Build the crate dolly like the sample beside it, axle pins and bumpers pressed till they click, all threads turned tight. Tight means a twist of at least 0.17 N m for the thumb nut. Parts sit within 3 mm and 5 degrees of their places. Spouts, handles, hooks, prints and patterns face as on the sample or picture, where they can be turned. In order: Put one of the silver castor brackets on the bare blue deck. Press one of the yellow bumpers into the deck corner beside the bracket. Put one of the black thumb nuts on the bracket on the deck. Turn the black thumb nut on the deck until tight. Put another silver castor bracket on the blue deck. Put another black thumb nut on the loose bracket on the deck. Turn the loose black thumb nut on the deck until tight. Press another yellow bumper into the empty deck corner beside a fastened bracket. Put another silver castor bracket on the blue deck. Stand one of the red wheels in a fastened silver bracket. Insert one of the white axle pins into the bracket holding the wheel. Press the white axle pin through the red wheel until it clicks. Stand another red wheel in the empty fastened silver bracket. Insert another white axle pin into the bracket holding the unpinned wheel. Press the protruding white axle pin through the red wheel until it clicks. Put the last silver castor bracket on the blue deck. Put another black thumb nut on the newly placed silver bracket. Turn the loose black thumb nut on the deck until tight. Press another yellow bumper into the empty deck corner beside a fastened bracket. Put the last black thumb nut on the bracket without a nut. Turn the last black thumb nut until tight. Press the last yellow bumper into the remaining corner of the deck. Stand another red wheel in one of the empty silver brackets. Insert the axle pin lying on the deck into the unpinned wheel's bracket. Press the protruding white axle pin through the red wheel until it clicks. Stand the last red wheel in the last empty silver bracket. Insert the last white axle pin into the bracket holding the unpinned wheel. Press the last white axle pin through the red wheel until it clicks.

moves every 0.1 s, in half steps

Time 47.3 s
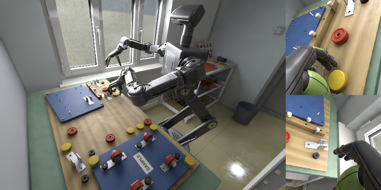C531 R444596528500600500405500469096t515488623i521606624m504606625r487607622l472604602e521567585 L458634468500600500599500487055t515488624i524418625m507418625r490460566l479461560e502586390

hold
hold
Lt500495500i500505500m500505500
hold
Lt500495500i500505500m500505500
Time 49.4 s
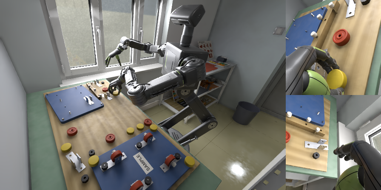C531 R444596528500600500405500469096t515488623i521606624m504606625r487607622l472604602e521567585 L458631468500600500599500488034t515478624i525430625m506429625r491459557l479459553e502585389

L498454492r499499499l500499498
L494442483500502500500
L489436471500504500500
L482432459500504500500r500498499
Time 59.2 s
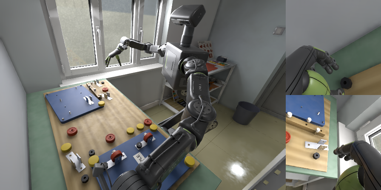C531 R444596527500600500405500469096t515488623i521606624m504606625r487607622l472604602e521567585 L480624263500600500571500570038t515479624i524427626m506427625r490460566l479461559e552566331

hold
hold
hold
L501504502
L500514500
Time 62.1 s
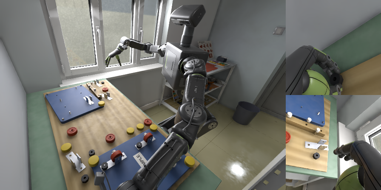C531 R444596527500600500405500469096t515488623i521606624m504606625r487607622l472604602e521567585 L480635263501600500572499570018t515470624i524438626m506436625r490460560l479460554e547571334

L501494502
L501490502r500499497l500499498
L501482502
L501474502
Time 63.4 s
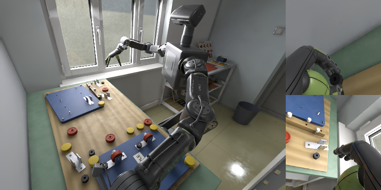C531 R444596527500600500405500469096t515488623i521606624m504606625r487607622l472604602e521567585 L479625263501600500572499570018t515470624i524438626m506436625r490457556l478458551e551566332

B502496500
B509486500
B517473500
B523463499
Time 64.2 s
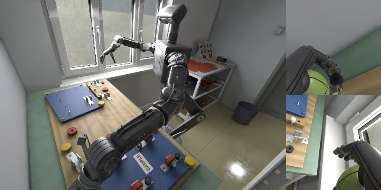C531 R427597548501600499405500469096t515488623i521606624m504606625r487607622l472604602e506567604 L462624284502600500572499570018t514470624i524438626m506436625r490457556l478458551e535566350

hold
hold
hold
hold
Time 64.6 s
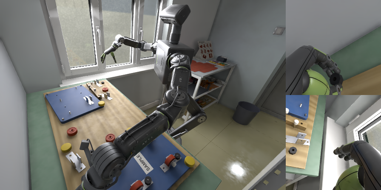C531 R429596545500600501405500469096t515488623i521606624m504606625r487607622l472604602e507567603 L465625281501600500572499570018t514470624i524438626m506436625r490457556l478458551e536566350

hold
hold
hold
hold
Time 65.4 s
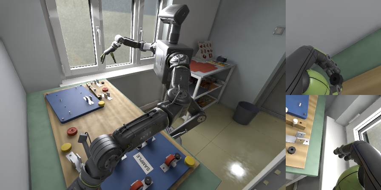C531 R428596546500600500405500469096t515488623i521606624m504606625r487607622l472604602e506567603 L462621285501600500572499570018t514470624i524438626m506436625r490457556l478458551e538565349

L486446551
L479436562500498500500
L476430571500498500500t502481494i499511496m500509497
L474436579500496500500
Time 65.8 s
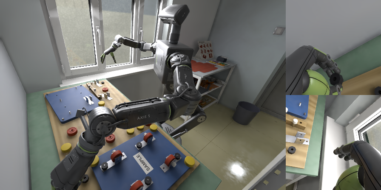C531 R428596546500600500405500469096t515488623i521606624m504606625r487607622l472604602e506567603 L458608299501600500570500571018t514470624i524438626m506436625r490457556l478458551e544561347

L471448583
L470462589500498500500t503481494
L469474594503496501500
L467488600503496501500
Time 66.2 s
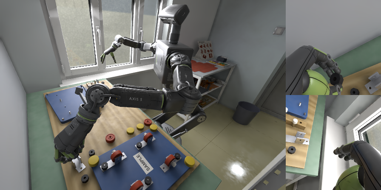C531 R428596546500600500405500469096t515488623i521606624m504606625r487607622l472604602e506567603 L451601318501600500568500573018t515470624i525439626m506437625r490457556l478458551e544559347

L466496601500496500500e473500505
L465498604
L464496602500496500500
L465498604502496499500
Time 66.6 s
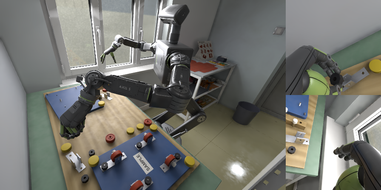C531 R428596546500600500405500469096t515488623i521606624m504606625r487607622l472604602e506567603 L444601338501600499566500575018t515470624i525439626m506437625r490457556l478458551e537560349

L467498603502496499500
L466498601
L466498601500496500500t503484495i498509497m499507497
L467498603t503482495i497510497m499508497e437508531
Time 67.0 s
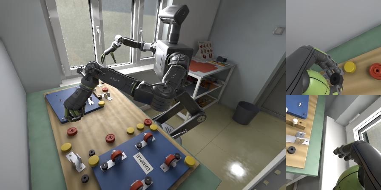C531 R428596546500600500405500469096t515488623i521606624m504606625r487607622l472604602e506567603 L435601363501600500564500577018t515470624i525438626m506437625r490457556l478458551e524563354

L467498603500496500500t503487497i498508498m499506498e431502537
L464498602t502485496i498509497m500506497
L466498601500496500500
L466496601
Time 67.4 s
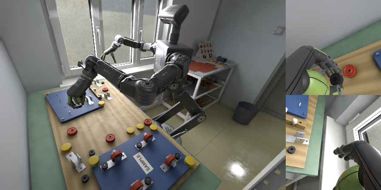C531 R428596546500600500405500469096t515488623i521606624m504606625r487607622l472604602e506568603 L427601385501600499561500579018t515471624i525438626m506437625r490457556l478458551e509565363

L466498601500496500500
L466498601500496500500t502484495e436496565
L466500601500496500500
L466502598501496502500
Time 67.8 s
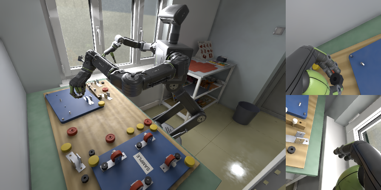C531 R428596546500600500405500469096t515488623i521606624m504606625r487607622l472604602e506567604 L419601407501600499559500581018t515470624i525438626m506437625r490457556l478458551e495564378

L468510597
L471520590500496500500
L472534585500496500500
L474550579
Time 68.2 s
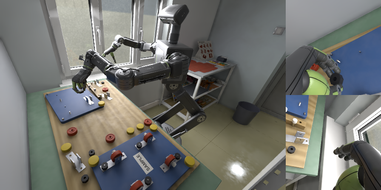C531 R428596546500600500405500469096t515488623i521606624m504606625r487607622l472604602e506567604 L412607427501600499557500582018t515470624i525438626m506437625r490457556l478458551e485567395

L474558572501498502500e479518574
L479558562t501482494i498511496m500507497
L484552550501498502500t502481494m500508497
L488542538t502481494
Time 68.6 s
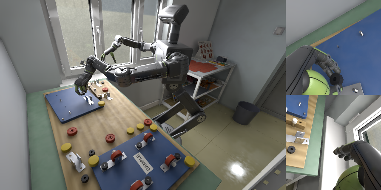C531 R428596546500600500405500469096t515488623i521606624m504606625r487607622l472604602e506567604 L407619440501600500556500583018t515470624i525438625m506437625r490457556l478458551e481571410

L492528526
L498512513
L500502504500498500500
hold
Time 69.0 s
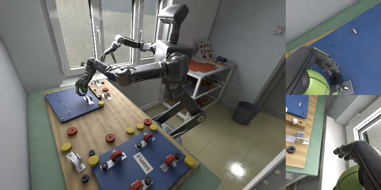C531 R428596546500600500405500469096t515488623i521606624m504606625r487607622l472604602e506567604 L406623443501600500555500583018t515470624i525438625m506437625r490457556l478458551e481573415

hold
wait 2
L502498496
L503498493
hold
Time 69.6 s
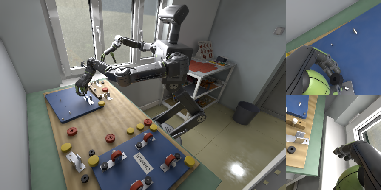C531 R428596546500600500405500469096t515488623i521606624m504606625r487607622l472604602e506567604 L406622442501600500555500584018t515470624i525438625m506437625r490457556l478458551e481573415

hold
hold
L508500505
L512506512499502503500
L513510513500502504500
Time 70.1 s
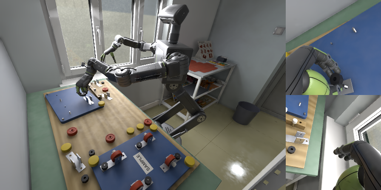C531 R428596546500600500405500469096t515488623i521606624m504606625r487607622l472604602e506567604 L407623444500600499556501583018t515470624i525438625m506437625r490457556l478458551e481573415

L510510508
L507510503
L504510502
L503510501
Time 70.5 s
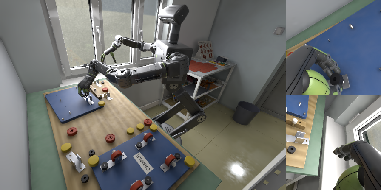C531 R428596546500600500405500469096t515488623i521606624m504606625r487607622l472604602e506567604 L409626445499600500556501583018t515470624i525438625m506437625r490457556l478458551e482575415

L502510499
L501510497499500498500
L502508499
L503504498
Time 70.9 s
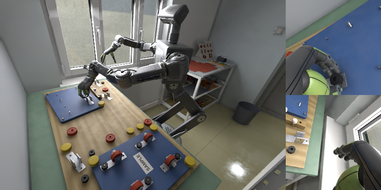C531 R428596546500600500405500469096t515488623i521606624m504606625r487607622l472604602e506567604 L408628445500600499556501583018t515470624i525439625m506437624r490457556l478458551e482576416

hold
hold
L501498497500544500500e507498451
L501498497500590500500t503482495m500506498
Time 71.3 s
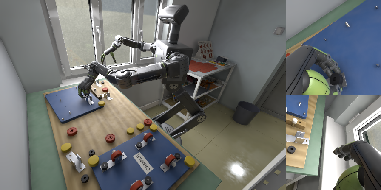C531 R428596547500600500405500469096t515488623i521606624m504606625r487607622l472604602e506567603 L408629446500600499566501575017t515470624i525439625m506437624r490457556l478458551e482576412

L502498496500608500500
L502498496500608500500t502487497i498507498m500504499e529492410
L503498498500608500500t500495499i499503500m500501500
L502498499500602500500t499501500i500499500m500499500e520484445
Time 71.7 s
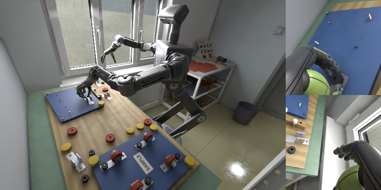C531 R428596546500600500405500469096t515488623i521606624m504606625r487607622l472604602e506567603 L409629445500600499600500506019t516470625i525437626m506437625r490457556l478458551e488575392

L501498497501566502500t498503500i500498500m500497500
L501498497501528502500t499505499i500496499m500495499
L502498499500506500500m500496500
L500498500500494500500m500499500
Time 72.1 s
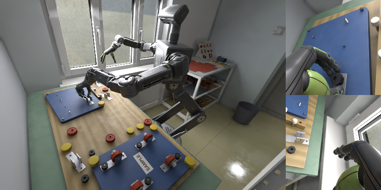C531 R428596546500600500405500469096t515488623i521606624m504606625r487607622l472604602e506567604 L408629445500600499597500475026t515474624i525434625m506433624r490457556l478458551e490574388

L500498500500470500500t500501500i499497500m500500501r500502504l500501501e492496514
L501498497500444500500m500499500r500501503l501502505
L502496499501432502500r500502507l500501504
L503498501501436502500m501499500r500500504l500501503
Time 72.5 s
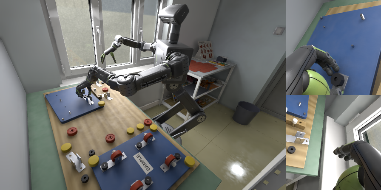C531 R428596546500600500405500469096t515488623i521606624m504606625r487607622l472604602e506567604 L408629445500600499599500510030t515476624i524431625m506432625r490459560l478460555e488574393

L502496499501460502500r500500504l500500502
Lr500500502
Lr500500502l500500502
L502498499
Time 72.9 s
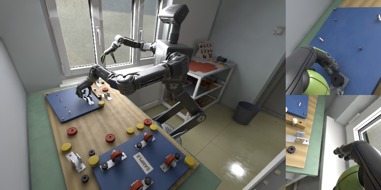C531 R428596546500600500405500469096t515488623i521606624m504606625r487607622l472604602e506567604 L408629445500600500596501528030t515476624i524431625m507431625r490459564l478460557e487575396

L501498497r500500502l500500502
L497496480r500501501l501500501
L491496466t500499500r500501501l501500501
L476496468
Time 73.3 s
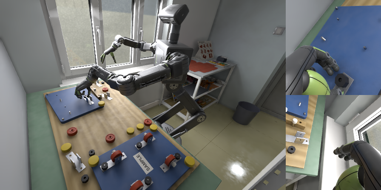C531 R428596546500600500405500469096t515488623i521606624m504606625r487607622l472604602e506567604 L407629442500600499596500528032t515477624i524431625m507431625r490460566l479460559e487575395

L462496481500500500500t500497500e486486520
L461498505
L466498525
L487498543
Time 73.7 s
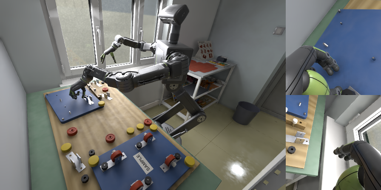C531 R428596546500600500405500469096t515488623i521606624m504606625r487607622l472604602e506567603 L399629441500600499596500528028t512474624i524431625m507431625r490460566l479460559e484573401

L508498547t504500501
L531498535t504503501
L545500517
L543498490t500502500
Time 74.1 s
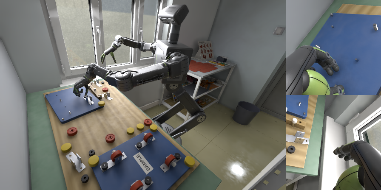C531 R428596547500600500405500469096t515488623i521606624m504606625r487607622l472604602e506567604 L402628449500600499596500527028t516474624i524431625m507431625r490460566l479460559e484574402

L537500473t499501500
L517500459t498501500
L496498455t497500500
L475496466
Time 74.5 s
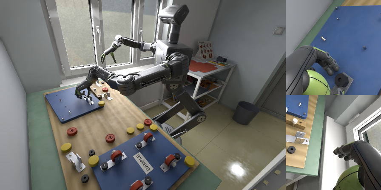C531 R428596546500600500405500469096t515488623i521606624m504606625r487607622l472604602e506567604 L407629441500600499596500528032t516478625i524431625m507431625r490460566l479460559e487575395

L461498482
L462498507t500498499
L468496524t501497499e478490549
L486496542t503497499e484490543
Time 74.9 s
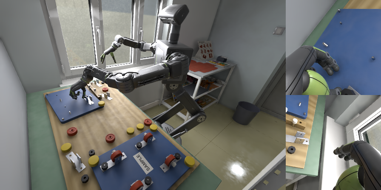C531 R428596546500600500405500469096t515488623i521606624m504606625r487607622l472604602e506567604 L399629441500600499596500528029t511474624i524431625m507431625r490460566l479460559e484573401

L508498547
L531500535t504502501
L544500518t503504501
L543498490t501504501
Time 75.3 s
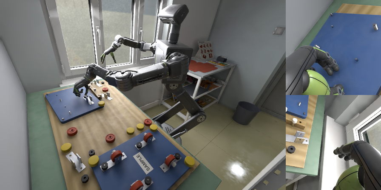C531 R428596547500600500405500469096t515488623i521606624m504606625r487607622l472604602e506567604 L403629449500600499596500527027t516473624i524431625m507431625r490460566l479460559e484574402

L536500471
L517500459t498502500
L498498454t497501500
L477496467t497499500
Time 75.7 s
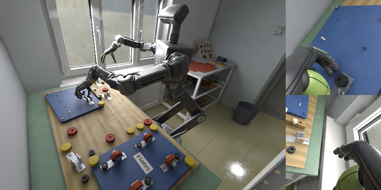C531 R428596546500600500405500469096t515488623i521606624m504606625r487607622l472604602e506567604 L407629441500600499596500528032t516478624i524431625m507431625r490460566l479460559e487574395

L461498482t498497500
L460498508
L466496525t502497500
L487496541t503498500
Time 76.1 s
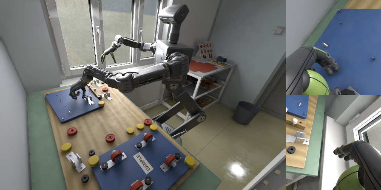C531 R428596546500600500405500469096t515488623i521606624m504606625r487607622l472604602e506567604 L399629441500600499596500528029t511475624i524431625m507431625r490460566l479460559e484574401

L509498546t505500500e491496527
L531500535
L544500518t503505501
L545500493t500504501
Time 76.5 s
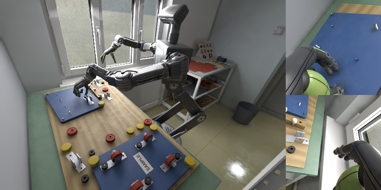C531 R428596547500600500405500469096t515488623i521606624m504606625r487607622l472604602e506567604 L403629449500600499596500527028t517474624i524431625m507431625r490460566l479460559e484574402

L539498476
L525498480t498500500
L509498492
hold
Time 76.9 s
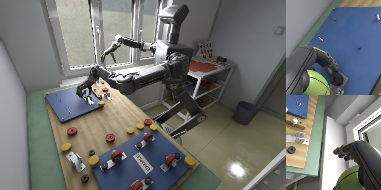C531 R428596546500600500405500469096t515488623i521606624m504606625r487607622l472604602e506567604 L409629445500600500596501527030t515476625i524431625m507431625r490460566l479460559e486575396

hold
hold
hold
L494496478
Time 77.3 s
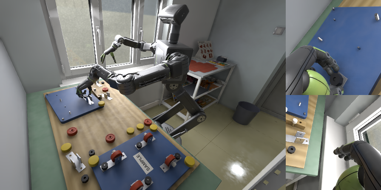C531 R428596546500600500405500469096t515488623i521606624m504606625r487607622l472604602e506567604 L408629445500600499596500527030t515475624i524431625m507431625r490460566l479460559e486575397

L486496462
L474496465
L461496479
L461498505t501496499
